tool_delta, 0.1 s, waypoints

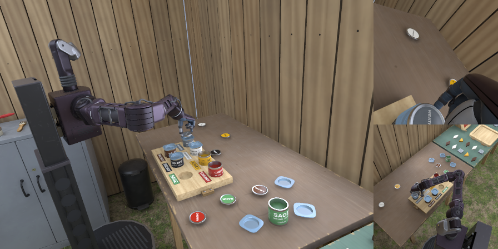R -55 460 1086, 0 100 0, 70 0 71, 34, tips 12 7 105, 12 70 105, 5 37 59, -8 34 53, -18 33 48. Base. Camera 1374, -4 36 93, 99 12 0

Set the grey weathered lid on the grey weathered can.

R500501499500500501485t500502500i500498500m500500501r500500500l500500501 B500501500
